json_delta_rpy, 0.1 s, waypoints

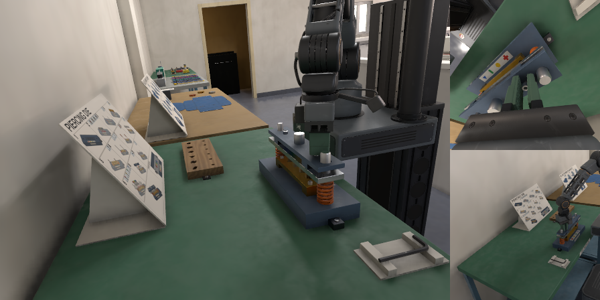R 310 342 144, 0 0 -100, 50 86 0, 12. Base. Camera 592 870 371, -14 -93 -34, -98 19 -11

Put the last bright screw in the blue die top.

{"arm": {"position": {"x": 0.3, "y": -0.1, "z": 1.0}, "rotation": {"roll": 0.0, "pitch": 0.0, "yaw": -2.5}, "grip": 0.17}}
